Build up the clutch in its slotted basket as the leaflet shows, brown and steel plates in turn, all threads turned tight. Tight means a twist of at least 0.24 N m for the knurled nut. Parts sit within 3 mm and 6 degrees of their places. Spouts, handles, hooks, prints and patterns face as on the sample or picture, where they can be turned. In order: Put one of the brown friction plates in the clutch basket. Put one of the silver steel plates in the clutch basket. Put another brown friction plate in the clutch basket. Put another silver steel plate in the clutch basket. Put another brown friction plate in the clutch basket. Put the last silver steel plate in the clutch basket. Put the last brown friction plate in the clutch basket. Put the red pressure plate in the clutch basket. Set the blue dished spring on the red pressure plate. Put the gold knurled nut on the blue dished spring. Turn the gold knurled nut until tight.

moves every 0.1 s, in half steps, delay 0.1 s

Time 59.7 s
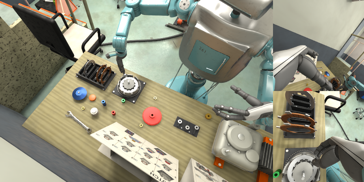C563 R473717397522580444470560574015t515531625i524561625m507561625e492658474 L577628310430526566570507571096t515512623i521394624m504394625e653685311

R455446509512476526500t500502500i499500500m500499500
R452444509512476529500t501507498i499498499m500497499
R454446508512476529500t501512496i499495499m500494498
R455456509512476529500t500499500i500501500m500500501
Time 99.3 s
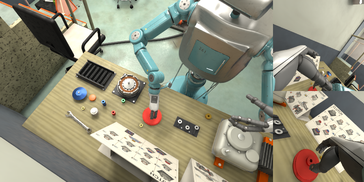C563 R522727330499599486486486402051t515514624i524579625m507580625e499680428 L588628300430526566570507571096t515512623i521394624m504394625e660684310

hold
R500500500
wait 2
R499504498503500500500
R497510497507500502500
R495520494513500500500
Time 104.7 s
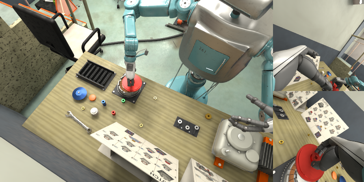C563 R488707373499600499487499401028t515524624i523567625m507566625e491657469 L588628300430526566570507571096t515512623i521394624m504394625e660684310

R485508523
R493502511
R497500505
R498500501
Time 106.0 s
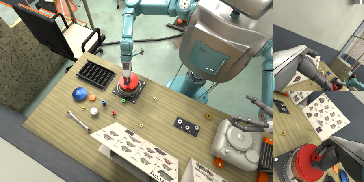C563 R483714378500600500487500401028t515524624i523567625m507566625e492657473 L588628300430526566570507571096t515512623i521394624m504394625e660684310

R500524500
R500522500
R502520499
R502516499
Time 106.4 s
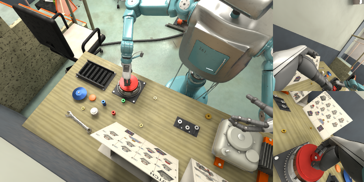C563 R483720379500600500487500401028t515524624i523567625m507566625e492659473 L588628300430526566570507571096t515512623i521394624m504394625e660684310

R502516499
R500512500e497496497
R500508500
hold
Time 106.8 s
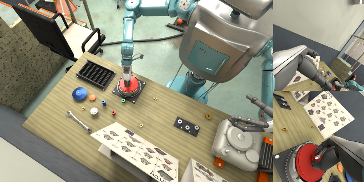C563 R483723378500600500487500401028t515524624i523566625m507566625e492660472 L588628300430526566570507571096t515512623i521394624m504394625e660684310

R500500500502500499500
hold
hold
R503502500t501516496i499492498m499492498
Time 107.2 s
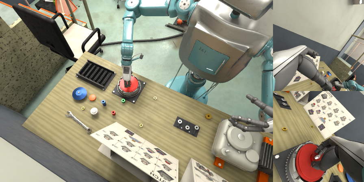C563 R483724378500600501487501401028t515524624i523566625m507566625e492659472 L588628300430526566570507571096t515512623i521394624m504394625e660684310

Rt500506499i500497499m500497499
Rt500499500i500501500m500501500
R500502500t500499500
Rt500499500i500502500m500502500
Rt500498500i500503500m500502500
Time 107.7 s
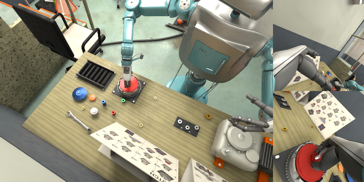C563 R484724378500600501487501401032t514521624i523568625m506567625e492659472 L588628300430526566570507571096t515512623i521394624m504394625e660684310

Rt501495500i500508500m500507500
Rt501493500i500511500m500511500
Rt501493500i500510500m500511500
Rt500498500i500508500m500508500
R500500500t500502500m500505500
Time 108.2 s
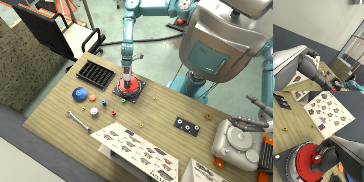C563 R484724378500600501487501401048t515515624i523577625m506577625e492659472 L588628300430526566570507571096t515512623i521394624m504394625e660684310

R500492500
R500480500i501500500m500501500
R499462498i500497500m500497500
R499450498i500496500m500496500
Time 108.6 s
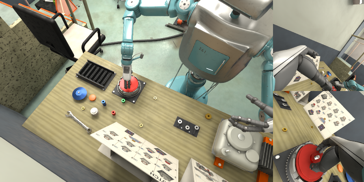C563 R484722378501600501487501401050t515516624i524581625m506582625e492659472 L588628300430526566570507571096t515512623i521394624m504394625e660684310

R500458500
R500472500i500498500m500498500
R500486500
R500494500
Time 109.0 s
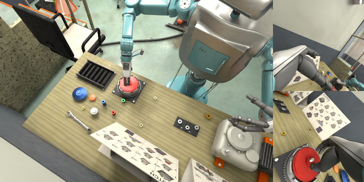C563 R484713378500600501487501401046t515517624i524578625m506578625e492656473 L588628300430526566570507571096t515512623i521394624m504394625e660684310

R500498500
hold
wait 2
Rt500497500i499504501m500495499
Rt500488501i497513502m499483489
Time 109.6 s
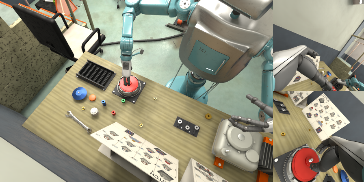C563 R484713378500600501487501401046t515517625i524577625m506577625e492656473 L588628300430526566570507571096t515512623i521394624m504394625e660684310

Rt500479501i495520501m499470471
Rt500476498i494521498m500475460
Rt500483497i494515496m501485463
Rm501495482
